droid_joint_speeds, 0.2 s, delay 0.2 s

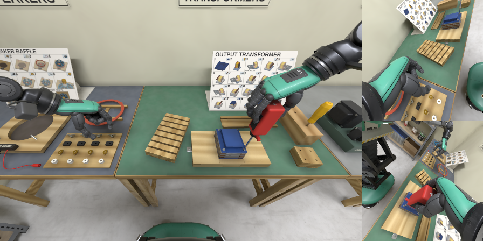R joints 66 76 -48 114 119 -83 -51, 381 -234 249, -1 0 -100, 0 100 0, 36, tips 16 22 124, 22 73 126, 4 73 125, -13 66 122, -28 67 109. L joints 9 57 8 121 85 -83 -14, 401 264 166, -12 -12 -99, -71 70 1, 26, tips 15 -18 125, 15 -75 126, 6 -43 74, -10 -40 66, -22 -39 60. Torso joints 281. Base. Head 0 42. Camera 120 0 516, 68 0 -73, 0 -100 0

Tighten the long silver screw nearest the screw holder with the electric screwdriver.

[0.00, 0.02, 0.01, 0.00, 0.02, -0.01, -0.01, 0.78, 0.000, 0.000, 0.000, 0.000, 0.000, 0.000, 0.000, 0.000, 0.000, 0.000, 0.000, 0.000, 0.000, 0.000, 0.000, 0.00, 0.00, 0.00, 0.00, 0.00, 0.00, 0.00, 0.73, 0.000, 0.000, 0.000, 0.000, 0.000, 0.000, 0.000, 0.000, 0.000, 0.000, 0.000, 0.000, 0.000, 0.000, 0.000, 0.000, 0.000, 0.000, 0.00, 0.00, 0.00]
